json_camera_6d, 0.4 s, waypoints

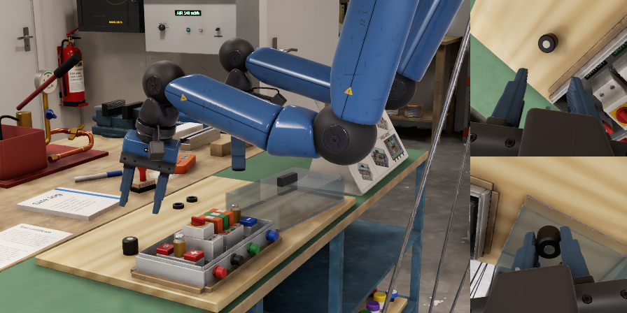R 7 9 1425, 2 97 26, 0 -26 97, 28. L -169 81 1196, -23 92 32, 97 22 4, 49. Base. Camera 498, -1 -97 -25
{"right": {"position": [0.007, 0.009, 1.425], "rotation": [-1.000, 0.014, 0.005, 0.001, -0.257, 0.966], "gripper": 0.028}, "left": {"position": [-0.169, 0.081, 1.196], "rotation": [0.032, -0.317, 0.948, 0.974, 0.224, 0.042], "gripper": 0.049}, "base": [0.000, 0.000, 0.000]}

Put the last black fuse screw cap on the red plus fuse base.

{"right": {"position": [0.007, 0.036, 1.319], "rotation": [-0.775, 0.173, -0.608, -0.632, -0.180, 0.754], "gripper": 0.024}, "left": {"position": [-0.195, 0.100, 1.227], "rotation": [-0.548, -0.240, 0.801, 0.836, -0.117, 0.537], "gripper": 0.049}, "base": [0.000, 0.000, 0.000]}
